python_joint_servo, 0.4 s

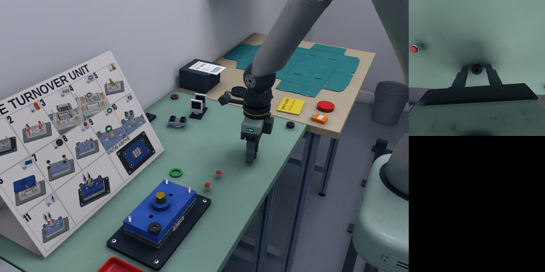R joints -18 28 -18 128 19 27 -25, 433 16 877, 0 0 -100, 16 -99 0, 44. Torso joints 536. Base. Camera 157 808 1467, 39 -74 -54, -88 -48 1
arm.servo_j([-0.321, 0.487, -0.323, 2.230, 0.335, 0.474, -0.432])
arm.gripper.move(0.044)
torso.move(0.536)
base.move(0.000, 0.000, 0.000)

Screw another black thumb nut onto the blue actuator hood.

arm.servo_j([-0.316, 0.491, -0.317, 2.230, 0.336, 0.468, -0.441])
arm.gripper.move(0.004)
